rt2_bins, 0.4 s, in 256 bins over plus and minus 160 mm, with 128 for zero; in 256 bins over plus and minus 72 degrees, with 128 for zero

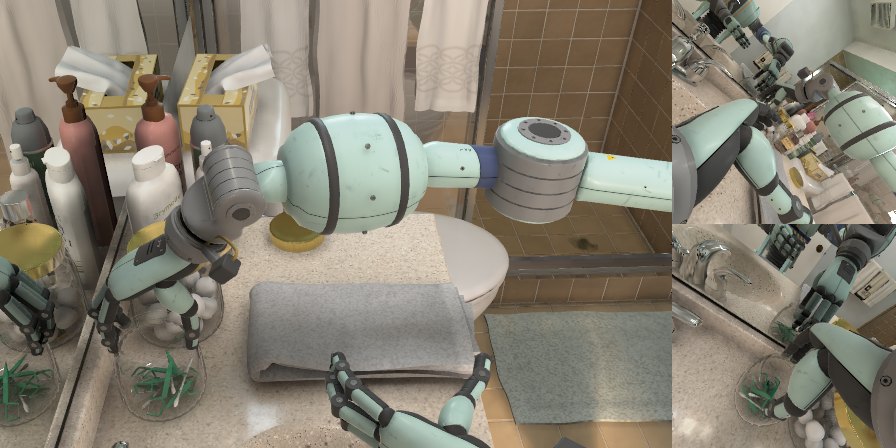R 809 -241 96, -1 -1 -100, 100 -4 -1, 70, tips 16 6 125, 21 90 126, 3 92 125, -13 85 121. L 538 -146 154, -2 -100 1, -100 2 0, 96, tips 15 24 116, 21 -117 117, 4 -118 118, -12 -118 114. Camera 635 342 688, -4 -80 -60, -100 5 1

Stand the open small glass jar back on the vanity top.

0 128 128 128 128 129 128 103 127 98 134 128 146 129 127 140 129 128 132 128 128 128 128 128 128 128 0 128 128 128 128 128 128 128 128 128 128 128 128
